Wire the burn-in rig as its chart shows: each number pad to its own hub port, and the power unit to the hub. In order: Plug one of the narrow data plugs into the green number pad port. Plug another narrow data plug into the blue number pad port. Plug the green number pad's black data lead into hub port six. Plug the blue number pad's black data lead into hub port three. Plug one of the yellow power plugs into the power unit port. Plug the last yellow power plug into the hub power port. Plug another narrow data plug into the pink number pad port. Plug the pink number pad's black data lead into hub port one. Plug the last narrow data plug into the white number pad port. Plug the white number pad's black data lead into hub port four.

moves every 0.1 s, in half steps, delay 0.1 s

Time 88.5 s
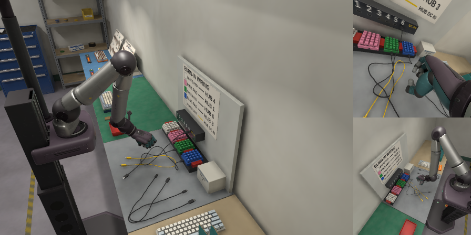C533 R450720519506599516600495494011t517529607i517566608m506543574r490540566l478539559e441589489

R470516486502428502500
R470516486502428502500
R472516486502428502500
R472518486502428502500
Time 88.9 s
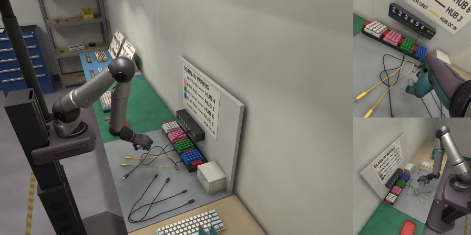C533 R445723517498598518594496534011t517529607i517566608m506543574r490540566l478539559e441591476

R474518485502428502500
R472520488502428502500
R474520487502428502500
R474520487502428502500
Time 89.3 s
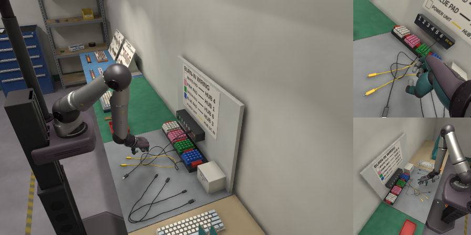C533 R440726515490598517572496569011t517529607i517566608m506543574r490540566l478539559e439593463

R476522485500430502500e493524448
R478522485498430502500e508514499
R476524487498430502500e525506549
R472526490498428502500
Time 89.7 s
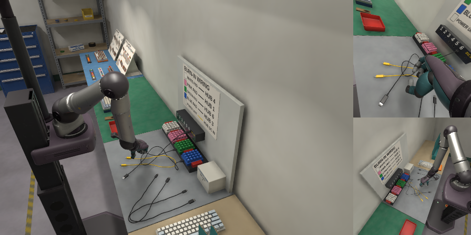C533 R436729512483598511540497592011t517529607i517566608m506543574r490540566l478539559e438596454

R470526490498428502500
R470526488498428502500
R470528488498428502500
R472530488498428502500
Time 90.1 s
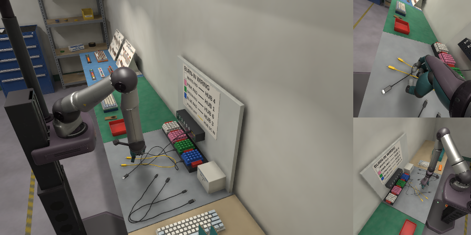C533 R432733511479598503505498600011t517529607i517566608m506543574r490540566l478539559e444598468

R472532488496428503500e528530589
R472534490496428503500
R472538490496428503500
R474542489498428500500
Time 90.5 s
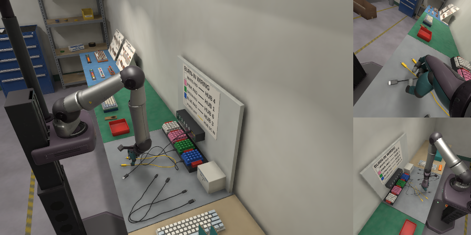C533 R427739509479598493464499593011t517529607i517566608m506543574r490540566l478539559e448602482

R476544489498430500500e511546612
R481544490498436500500e502546625
R483544494496446501500e497548617
R487544496498460500500e496550593
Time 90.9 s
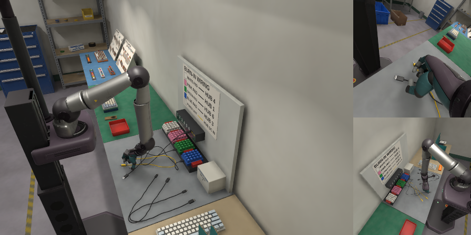C533 R423747506484597484427499569011t517529607i517566608m506543574r490540566l478539559e451609499

R491544495498476500500e499548567
R493532495500488500500e500536542
Re500518518
R498504498
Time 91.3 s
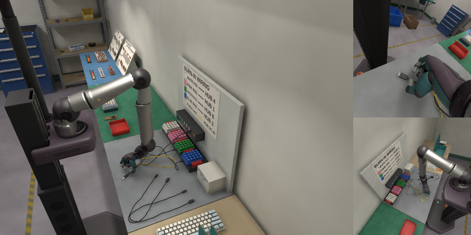C533 R422754506486597480418500557011t517529607i517566608m506543574r490540566l478539559e451617513

hold
hold
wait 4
R498510498
R498522500
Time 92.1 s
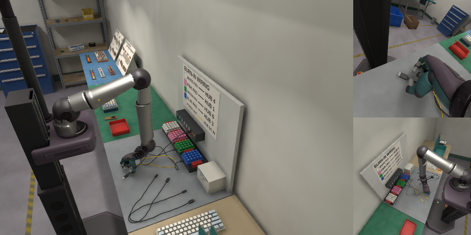C533 R422754506486597480418500557011t517529607i517566608m506543574r490540566l478539559e451618513

R498532500
R500534500
R500526498
R500518498
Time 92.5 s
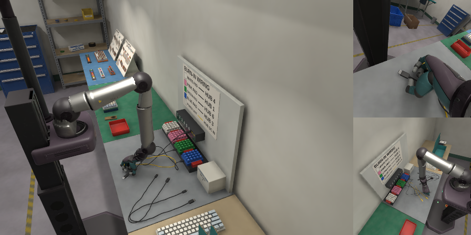C533 R422758506486597480418500557011t517529607i517566608m506543574r490540566l478539559e452622513

R498510498
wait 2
Rt500499500i500499500
Rt500503499i501496499m500500499r500500499l501500499
Rt500506498i501493497m500500497r500500497l501500497
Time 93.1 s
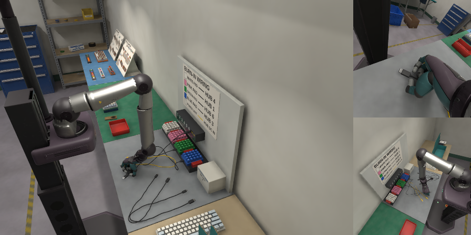C533 R422760506486597480418500557011t517529606i517565608m506543574r490540566l478539559e452624513

Rt501512496i502488495
Rt502517493i503485492m500500497r500500497
Rt502515493i503487493m500500497r500500497l501501498
Rt501510496i501491497m500500497l501501498
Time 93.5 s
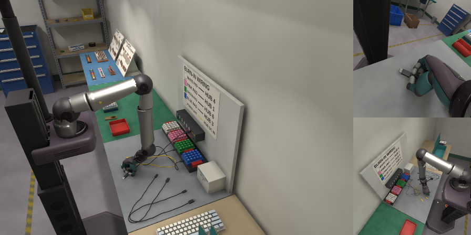C533 R422761506486597480418500557000t518536603i519556604m506543571r490540563l479539557e452625513

Rt500506498i500493498m500500497r500500497l500501498
Rt500502499i501497499m500500497r500500497l500500498
Rt500504497i501495497m500500497l500500498
Rt500503498i501496498m500500497r500501497l500501498
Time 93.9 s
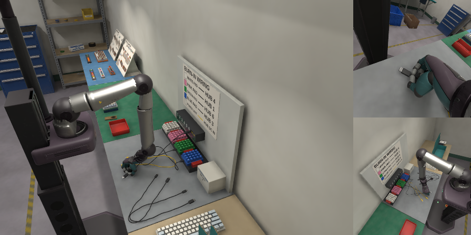C533 R422761506486597480418500557000t518539604i519555605m506543567r490540560l479540554e452624513

Rt500505498i501494498m500500497l500501498
Rm500501498
Rt500506498r500501499l500501499
Ri501494498m500501499
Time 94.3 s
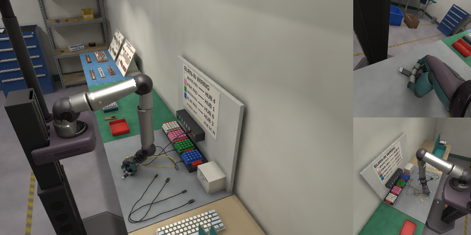C533 R422761506486597480418500557000t518539604i519555606m507544564r490541557l478541552e452624513

Rt501509496i502492496r500502499
Rt501507497i501493497
Rt501509496i501491495
Rt501508496i499492496r499501500
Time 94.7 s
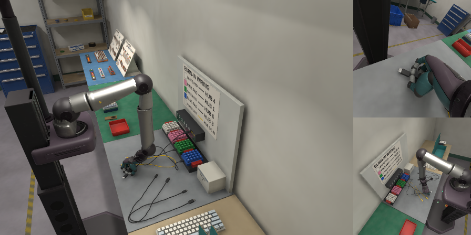C533 R422761506486597480418500557000t518539605i521554607m506545563r490543556l478542551e452624513

Rt501510495i500490495
Rt502512493i500488493
Rt502514492i501487492
Rt502517490i499486491
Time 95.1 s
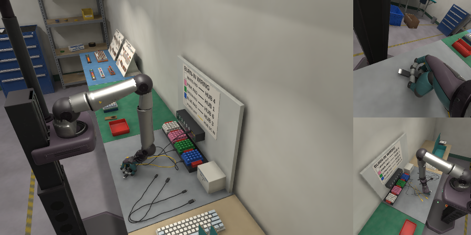C533 R422760506486597480418500557000t518539605i523553607m506545563r490543556l478542551e452624513

Rt504518489i502484489
Rt504518489
hold
R500498502
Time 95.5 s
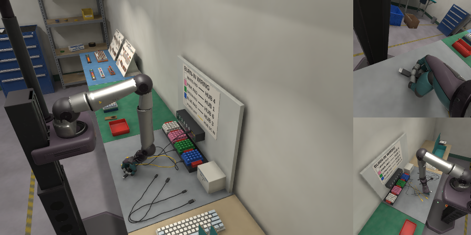C533 R422760506486597480418500557000t516540605i519553607m506545563r490543556l478542551e452624513

R500488502
R500476500
R498462498t504516490i503485490
R498454498t503512493i502489493m500501499r500500499l500500499
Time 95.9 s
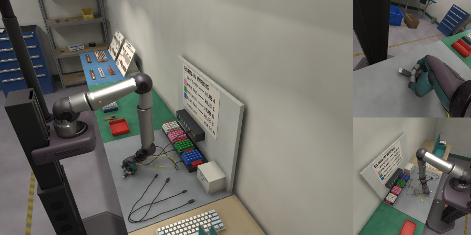C533 R422759506486597480418500557000t516540606i519553607m506545563r490543556l478542551e452623513

R498454498t503509496i502492496
R498462498
Rt502509495i500492495
Rm500500501l501500501
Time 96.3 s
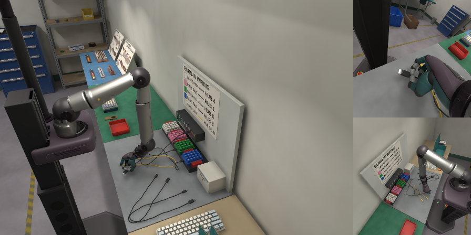C533 R422752506486597480418500557000t517540607i523553608m506546562r490543555l478542550e450616514

hold
R500498500
hold
hold
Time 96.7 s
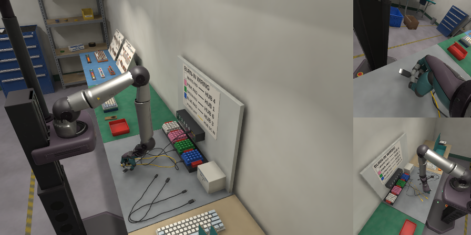C533 R422751506486597480418500557000t515540606i519553608m506546562r490543555l478542551e450615514

hold
R500486500500504500500
R500470500500510500500e494470487
R504458503500522498500e492458473
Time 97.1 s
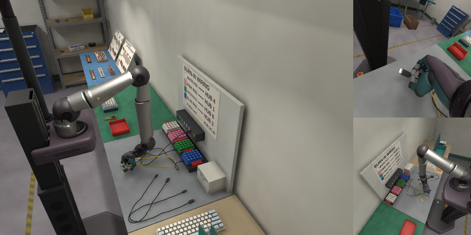C533 R422750506486597480418500558000t515540606i519553608m506546563r490543555l478542551e449614514

R505454507500532498500e493454461
R512454513500546498500
R514452516502556500500
R519452520502564498500
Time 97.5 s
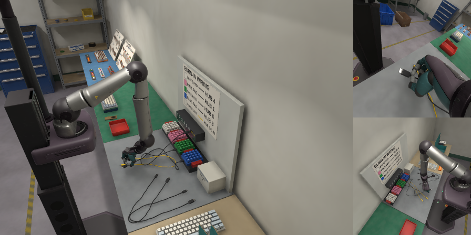C533 R423743508484597483428501570000t515540606i519553608m506546563r490543555l478542551e448607509

R519454524502570498500
R521458525500572498500
R522462527500572498500
R524464527502572498500e484462438
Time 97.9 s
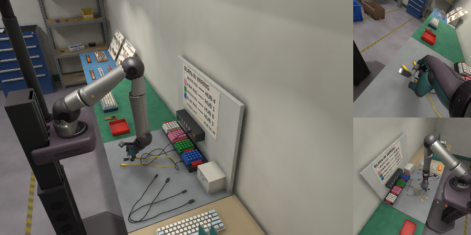C533 R426736511480597489455501589000t515540606i519553608m506546563r490543555l478542551e446599499

R524468527502572498500e484466438
R524470527502572498500e484470440
R524474529500570498500i502491495e483472448
R522476529499570496500e484476456
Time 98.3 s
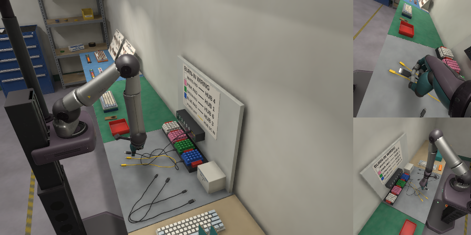C533 R430730517478598499501501600000t515540606i519553608m506546563r490543555l478542551e443593490

R522476527499572496500e484480472
R522478527500572498500t504511493i502490493
R521480525498572498500t503511494i501490494
R522482527498572498500i502490493
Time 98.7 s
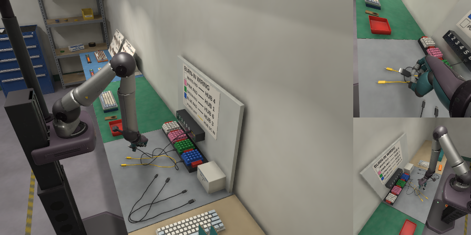C533 R435726522481598507541501591000t515540606i519553608m506546563r490543555l478542551e440589484

R522482527498572498500t504513492i502488492
R524482527498572498500t503515491i500486491
R523484525498572498500t505517489i503485489
R523486525498572498500t505519488i504483488
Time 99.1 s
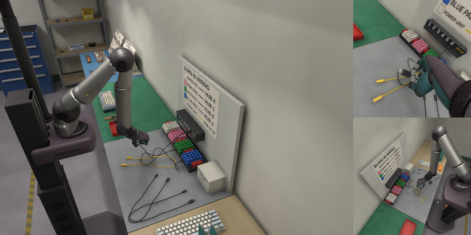C533 R438724527485598513570502571000t515540606i519553608m506546563r490543555l478542551e438586492

R524486527497572496500t505520486i504482486
R522488527496574499500
R522488527496574499500
R522488529498574498500
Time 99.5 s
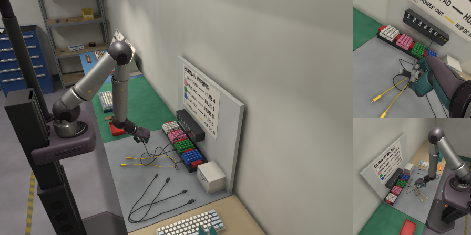C533 R443721532492598517595502532000t515540607i519553608m506546563r490543555l478542551e434584507

R524488529498572498500
R524488531498572498500
R524488531498572500500
R525488533498572500500
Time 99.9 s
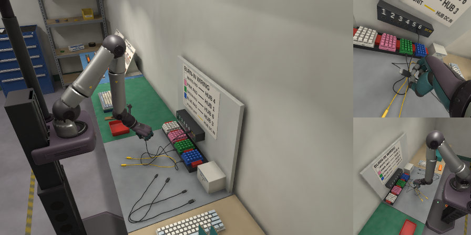C533 R447720537499599517600502491000t515540607i519553608m506546563r490543555l478542551e425581521

R525490535498572500500e451500557
R525492535498572500500
R525494537500574502500
R525494535500574502500
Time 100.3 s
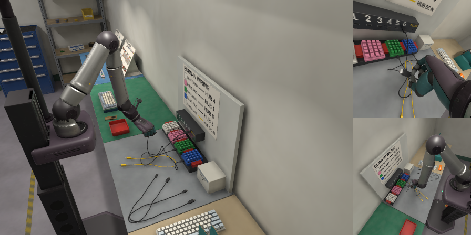C533 R452718542506599515588502452000t515540606i519553608m506546563r490543555l478542551e416581531

R525496535500574502500
R527496535498572502500
R529498537499572504500
R532500540501572504500
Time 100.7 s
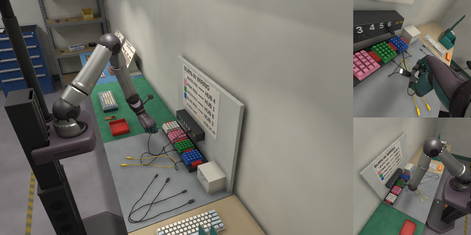C533 R456717548511599512564502423000t515541606i519553608m506546563r490543555l478542551e418584534

R534502540501572504500
R534504540500568502500
R535504538500562502500
R535508536500550502500
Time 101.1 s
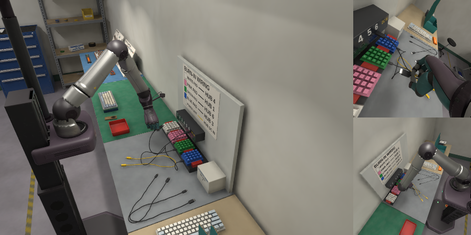C533 R463717555513599506523503403000t515541606i519553608m506546563r490543555l478542551e425593535

R536510532502536502500
R533512524502522500500
R530510516
R519506508t505516490i503485490
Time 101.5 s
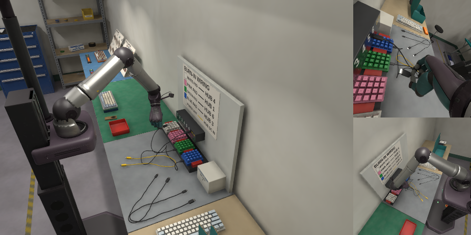C533 R469719561513599503499503400000t515541606i519553608m506546563r490543555l478542551e430601537

Rt504511493i502489493m500500499l500500499
Rt504509494i502491494
hold
hold
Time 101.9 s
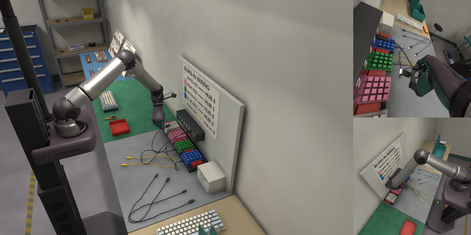C533 R471720562513599503497503400000t515540607i519553608m506546562r490543555l478542550e431604538

hold
hold
hold
hold
R510500501500494500500
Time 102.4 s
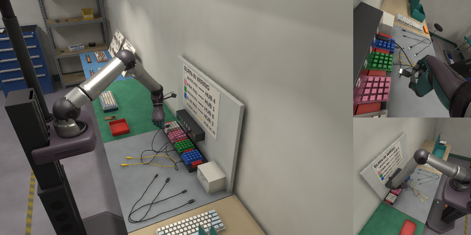C533 R471720562513599503497503400000t515540606i519553608m507546562r490543555l478542550e431603538

R523502503500488500500
R539502505502480500500
R549502508504476499500
R553502507504474499500e508510499
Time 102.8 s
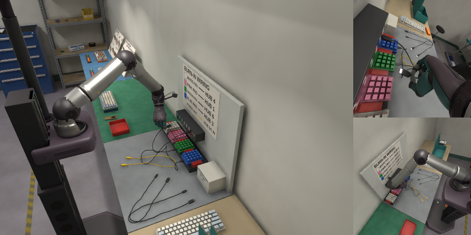C533 R475721563513599504503503400000t515540606i519553608m507546562r490543555l478542550e432605538

R554502509504474499500
R550502510504478499500
R541502509502484500500
R531500506
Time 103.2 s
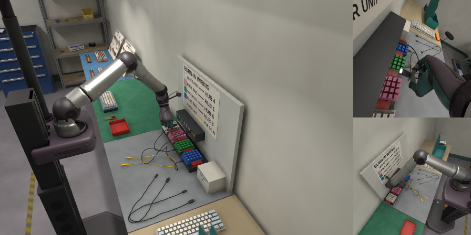C533 R482721565512599507515505401000t515540606i519553608m507546562r490543555l478542550e434606537

R521498503
hold
hold
R500498498
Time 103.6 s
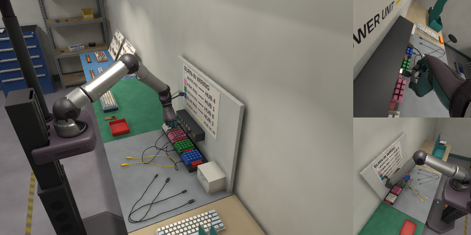C533 R488721566512599508521506402000t515540606i519553608m507546562r490543555l478542550e435608537

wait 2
R502498500500500498500
R504498501497500496500
R508498503
R508498503
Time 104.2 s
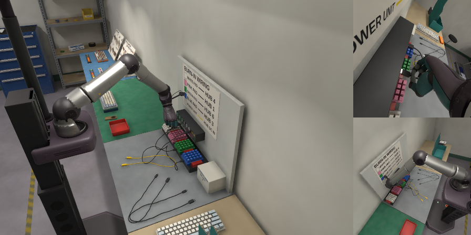C533 R488721566513599508521505402000t515540606i519553608m507546562r490543555l478542550e435609537

R510498501
R510498501t504511494i502490494m500499501l500500501
Rt505513493i503488492
Rt505515491i503486491
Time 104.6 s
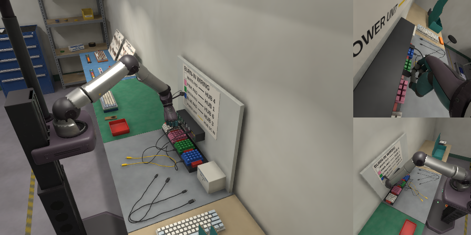C533 R489722567513599507521504402000t515540606i519553608m507545562r490543555l478542550e435610538

Rt505516490i503485489
Rt506518488i504483487l501500500
Rt506520486i504481485
hold
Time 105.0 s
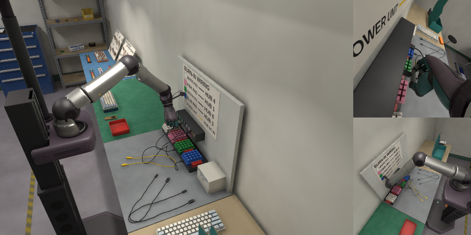C533 R490722567513599507521504402000t515541607i519553609m507545563r490543555l478542551e435610538

hold
R506490499
R508484499
R508478501
R510478501
R512480502
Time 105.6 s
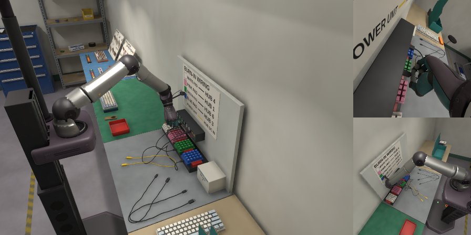C533 R490721567513599507521504402000t515541607i519553609m507545563r490543555l478542551e435610538

R517484504
R521488505
R519492506
hold
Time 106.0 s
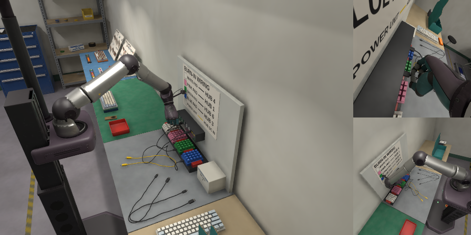C533 R491719567513599507521504402000t514541607i519553609m507545563r490543555l478542551e435609538

hold
R512494500502500498500
R508496499
R504496497
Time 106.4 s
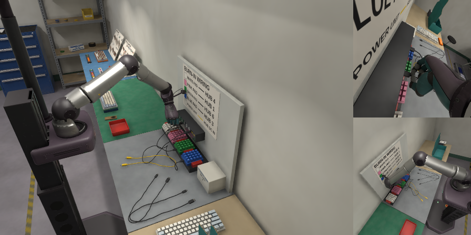C533 R491719567513599507520504402000t514541607i519553609m507545563r490543555l478542551e435610538

R499496496
hold
hold
hold
